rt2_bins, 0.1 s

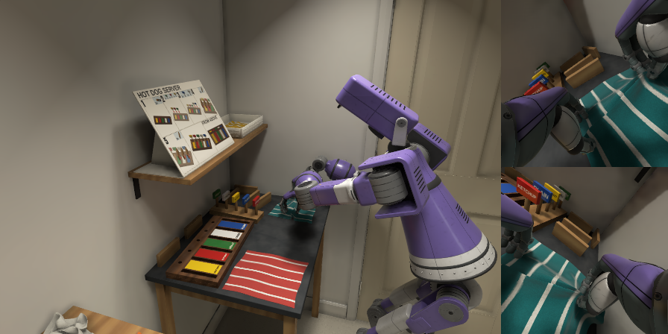R 613 -268 54, 0 0 -100, 99 16 0, 0, tips 15 35 123, 20 53 123, 5 47 125, -13 47 122. L 568 -118 38, -1 0 -100, -98 -19 1, 40, tips 15 -19 124, 21 -74 126, 4 -74 125, -13 -75 122. Base. Camera -151 1131 792, 58 -74 -34, -79 -61 -2

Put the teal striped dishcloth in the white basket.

0 128 128 128 128 128 128 255 128 128 128 128 128 128 128 128 128 128 128 128 128 128 126 127 128 128 148 128 128 128 128 128 128 128 128 128 128 128 128 128 128 128
